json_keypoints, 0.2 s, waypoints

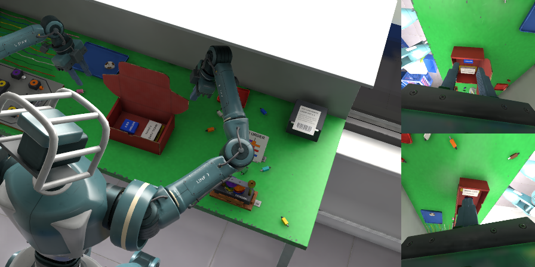R 539 -190 236, -7 33 -94, -93 -37 -6, 0. L 503 196 206, -5 -39 -92, 98 -18 3, 38. Base. Camera -480 -537 1511, 56 17 -81, 34 -94 3
{"right": {"points": [547.5, -230.2, 349.0, 548.2, -186.7, 236.7, 529.7, -194.1, 235.5]}, "left": {"points": [508.4, 242.8, 316.7, 531.2, 190.8, 207.2, 474.6, 201.1, 205.7]}, "base": [0.0, 0.0, 0.000]}

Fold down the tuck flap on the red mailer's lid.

{"right": {"points": [564.0, -223.4, 364.6, 574.2, -173.0, 255.7, 553.7, -172.9, 255.7]}, "left": {"points": [560.2, 234.9, 301.8, 589.8, 174.7, 198.1, 531.9, 175.5, 197.3]}, "base": [0.2, -0.2, 0.000]}
